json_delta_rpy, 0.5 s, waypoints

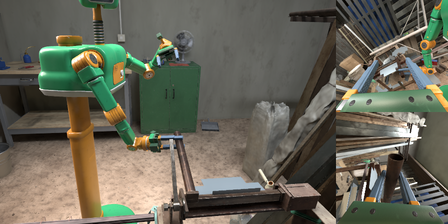R 425 -82 95, 98 -8 18, -19 -18 96, 35. L 336 110 408, 20 -94 -28, -92 -9 -38, 80. Camera 473 -912 554, -12 92 -36, 99 14 2

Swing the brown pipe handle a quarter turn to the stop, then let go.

{"right": {"position": {"x": 0.2, "y": -4.3, "z": -12.0}, "rotation": {"roll": -1.0, "pitch": 1.3, "yaw": -0.5}, "grip": 0.00}, "left": {"position": {"x": 2.7, "y": -2.3, "z": -0.5}, "rotation": {"roll": 0.1, "pitch": 0.1, "yaw": 0.1}}}
